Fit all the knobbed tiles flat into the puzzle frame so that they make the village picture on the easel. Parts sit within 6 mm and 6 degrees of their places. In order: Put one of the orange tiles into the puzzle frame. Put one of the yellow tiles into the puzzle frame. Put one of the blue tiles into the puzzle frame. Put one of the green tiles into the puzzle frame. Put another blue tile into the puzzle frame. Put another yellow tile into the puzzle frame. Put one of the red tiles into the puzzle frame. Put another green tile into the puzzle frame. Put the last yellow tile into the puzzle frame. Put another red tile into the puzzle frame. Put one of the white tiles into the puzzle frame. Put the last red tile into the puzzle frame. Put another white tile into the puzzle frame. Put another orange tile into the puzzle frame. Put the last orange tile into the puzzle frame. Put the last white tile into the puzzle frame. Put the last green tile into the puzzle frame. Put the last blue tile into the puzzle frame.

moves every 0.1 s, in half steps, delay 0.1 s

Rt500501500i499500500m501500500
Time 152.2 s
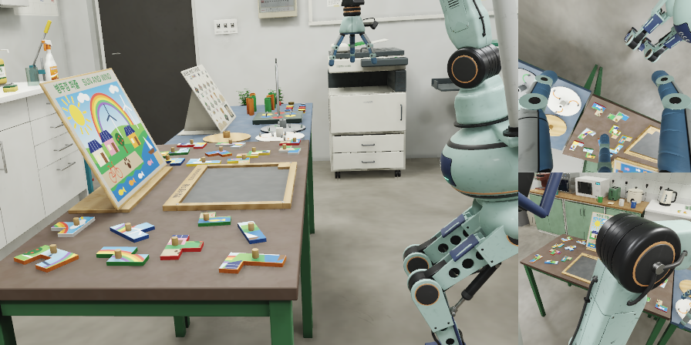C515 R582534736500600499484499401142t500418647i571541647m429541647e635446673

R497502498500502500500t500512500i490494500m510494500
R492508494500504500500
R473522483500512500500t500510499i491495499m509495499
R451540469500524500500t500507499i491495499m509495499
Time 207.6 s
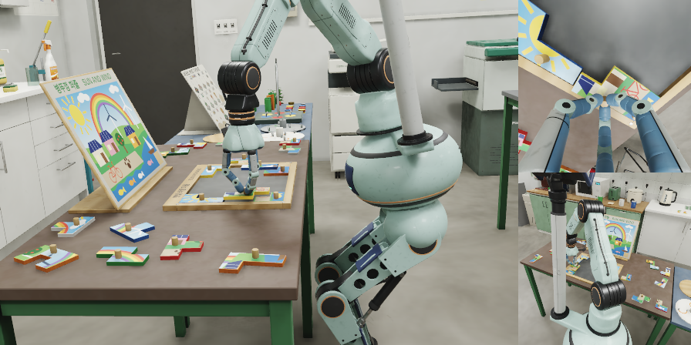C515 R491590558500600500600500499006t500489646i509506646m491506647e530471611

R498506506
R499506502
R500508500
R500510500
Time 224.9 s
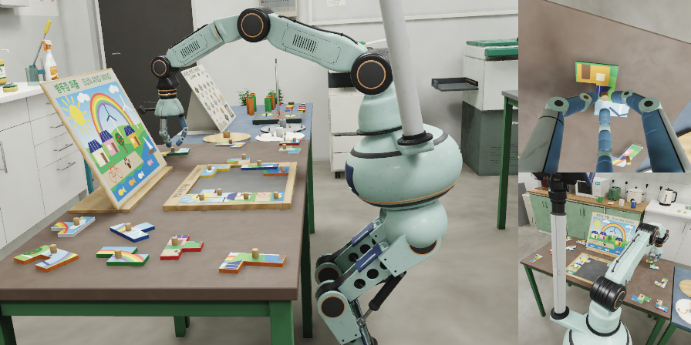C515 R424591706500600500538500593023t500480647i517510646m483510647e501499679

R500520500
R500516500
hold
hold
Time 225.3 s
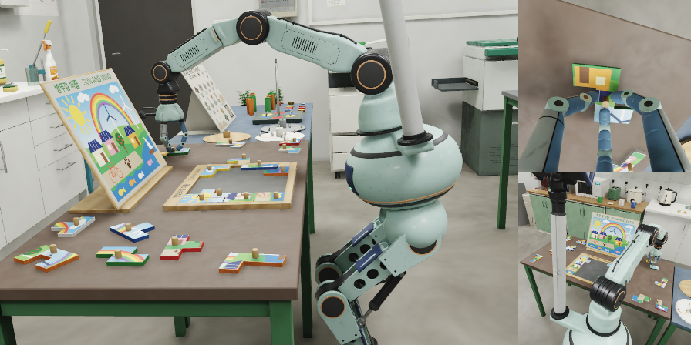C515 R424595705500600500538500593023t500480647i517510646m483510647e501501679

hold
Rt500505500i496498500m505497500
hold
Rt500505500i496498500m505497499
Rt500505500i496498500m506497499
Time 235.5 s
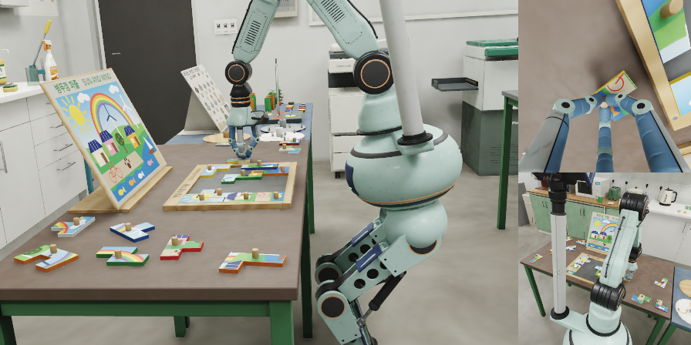C515 R486595666500600500407500462007t500488646i509505646m490507646e531458659

R500466500m514490491
R502452497500502500500
R506454482500512500500
R510466463500522500500
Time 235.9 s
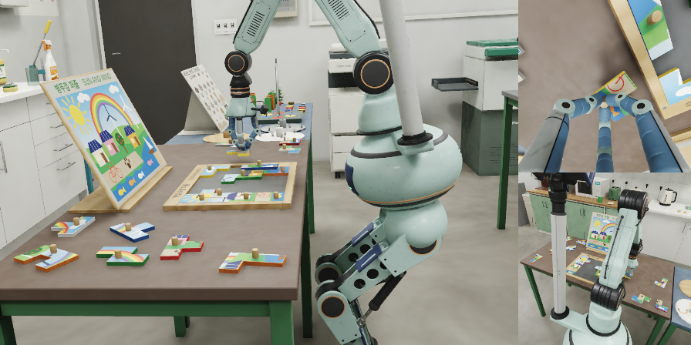C515 R487587665500600500407500464007t500488646i509505646m490506646e537455658

R517484433500538500500
R522496405498552499500
R527500388497556500500t500511494i486492492m515490491
R530500384497558500500t500513493i484491490m517489489
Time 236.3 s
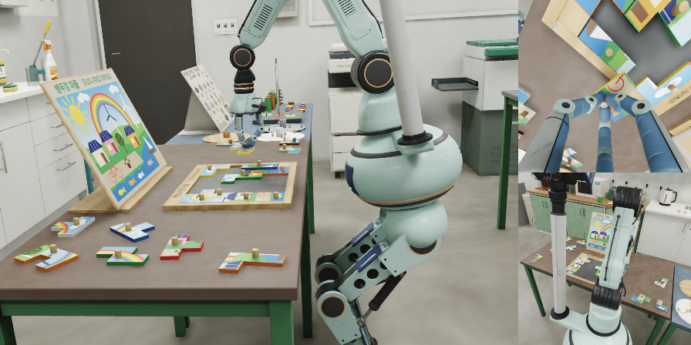C515 R491584648500600501400500495007t500488646i509505646m490506646e543452654

R530500384497560500500t500515492i482490488m519488487
R530500384498560499500t500515491m520487486
R530500381497560498500
R530502381496560499500
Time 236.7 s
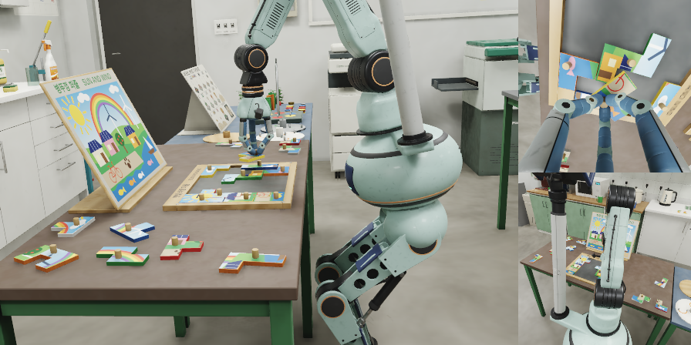C515 R497583626500600501406499534006t500489646i509505646m490506646e544451647

R531502379497562500500
R531500379497562500500
R531500382496560499500
R529502385496558499500
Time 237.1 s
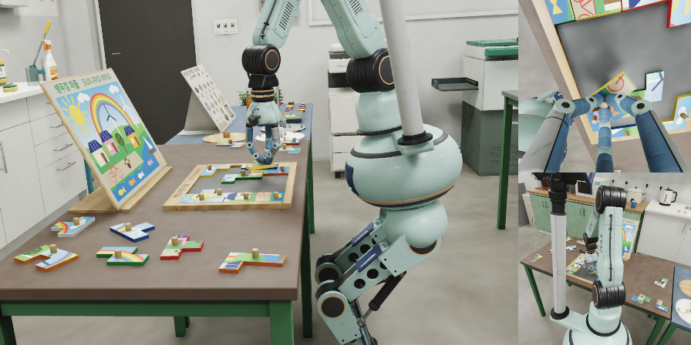C515 R503583600500600501431499573006t500489646i509505646m490506646e543453637

R526502396497556498500
R522504415498548499500
R514518443497532500500
R507530470497516500500
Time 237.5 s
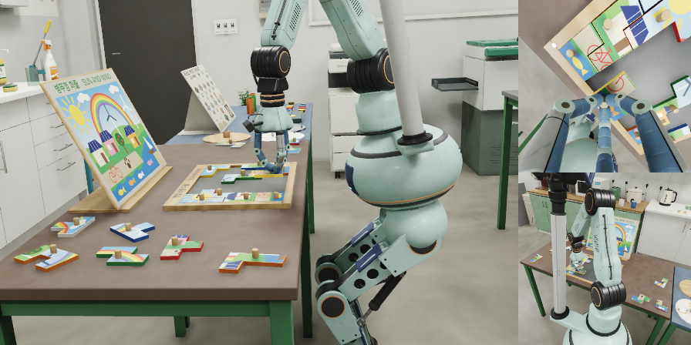C515 R510584577500600501469499595006t500489646i509505646m490506646e542457626

R503532490498506499500
R500524497t500510495i487494492m514490491
R499514502
hold
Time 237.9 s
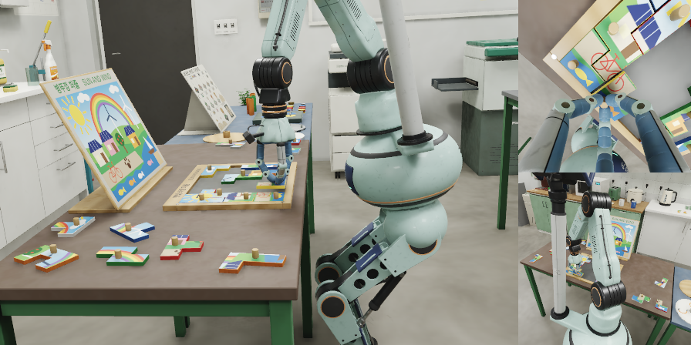C515 R510590574500600500473500596006t500489646i509505646m490506646e539460621

R500500500
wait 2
R497504500502500501500
R494506501504500501500
R497508500
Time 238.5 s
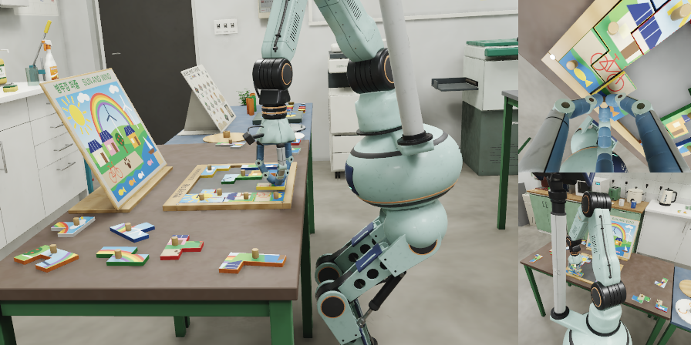C515 R510591574500600500473500596007t500488646i509505646m489506646e539460621

R498510499
R501512498
R504510498
R504506498
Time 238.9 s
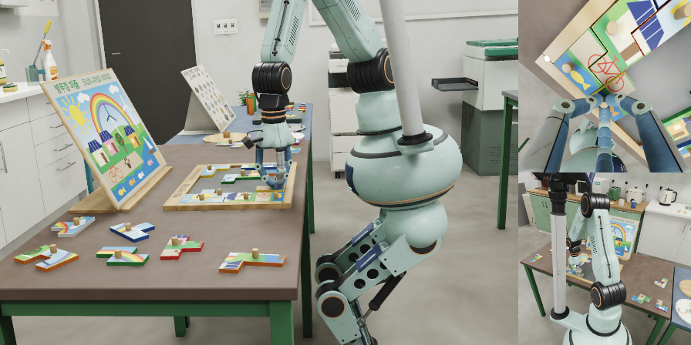C515 R509593574500600502473498596007t500488646i509505646m489506646e537462619

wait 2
Rt500508496i490495494m511492494
Rt500503499i497498498m504497498
Rt500499500i501501500m499500500
Rt500497500i502502500m497502500
Rt500495500i504502500m496502500
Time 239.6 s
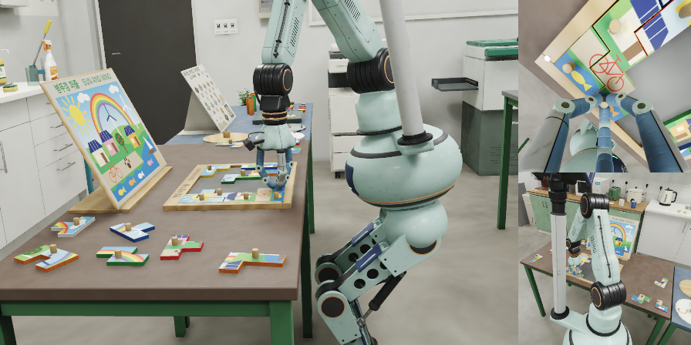C515 R510594574500600502473498596009t500487646i510506646m489507647e537462619

Rt500493500i507504500m495503500
Rt500496500i505503500
Rt500498500m498501500
R500498500
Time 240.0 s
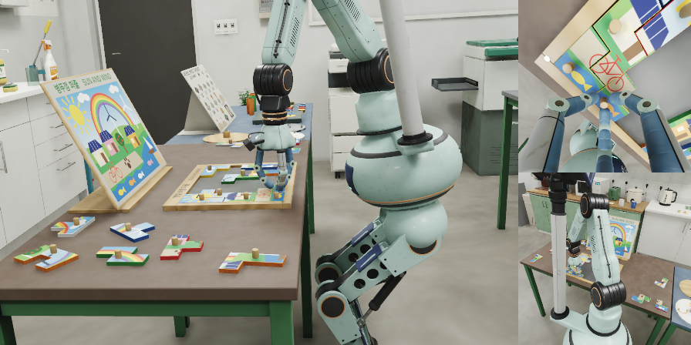C515 R510594574500600502473498596021t500481646i516509646m484510647e537462619

R500486500
R500474500
R499470509
R495472521
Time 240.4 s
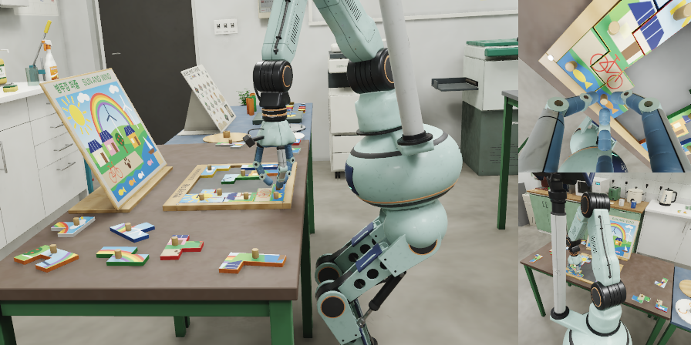C515 R510591574500600502473498596022t500481646i516510646m483510647e539461620

R489482549500502500500
R485494578
R484500604500504500500
R482500620
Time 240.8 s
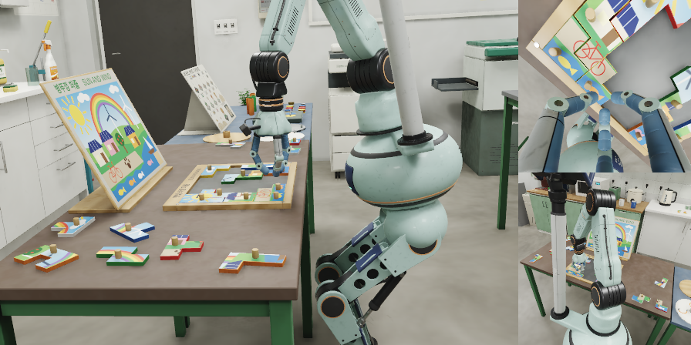C515 R508587585500600501474499597022t500481646i516510646m483510647e541457628

R486500628501504498500
R490500629
R496500628502502501500
R502500627502504501500
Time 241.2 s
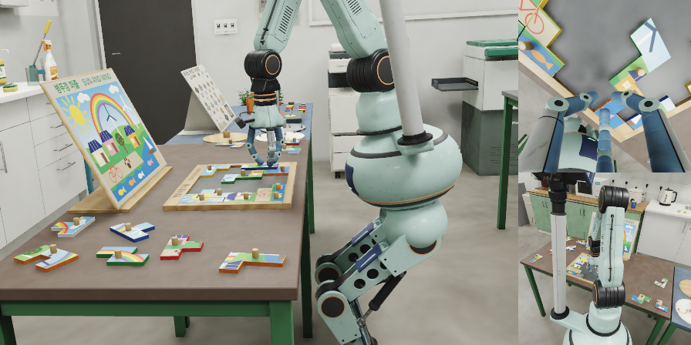C515 R505587608501600500477500597022t500481646i516510646m483510647e543452641

R503500628
R506500628503502500500
R513500628503504500500
R518500629
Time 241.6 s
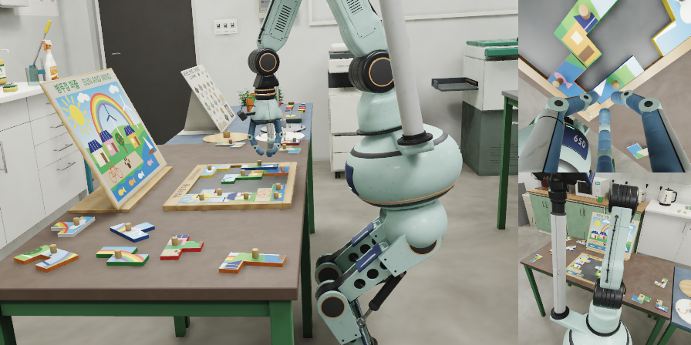C515 R505587640500600500479500598022t500481646i516510646m483510647e548449651

R522500627504502501500
R526500628503504500500
R529500627503504500500
R533500625
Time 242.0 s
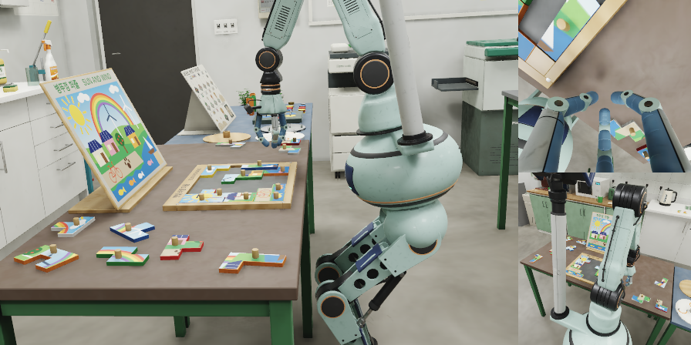C515 R509587664500600500481500598022t500481646i516510646m483510647e551448658

R537500623503502500500
R541500624503504500500
R544502621504504498500
R546502617
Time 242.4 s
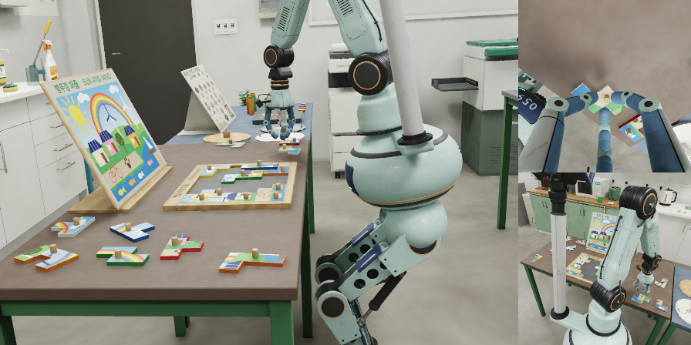C515 R518587694499600499484501599022t500481646i516510646m483510647e551449665

R542500605501502498500
R539502590501504498500
R525508558
R512514528
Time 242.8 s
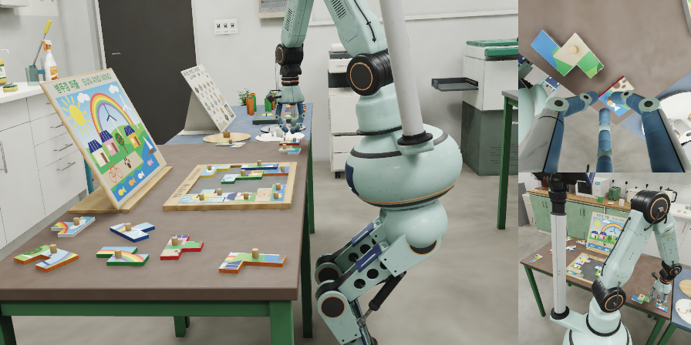C515 R527587717499600499487501599022t500481646i516510646m483510647e550452676

R505514511
R500512503
hold
R500502500
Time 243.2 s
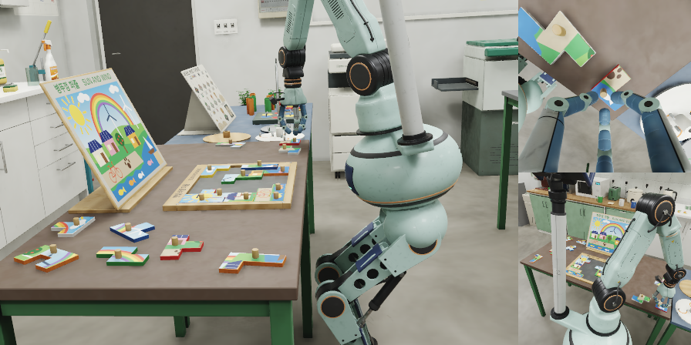C515 R528590721500600500487500599022t500481646i516510646m483510647e549453679

hold
hold
R500504497
R498510496
R498516496
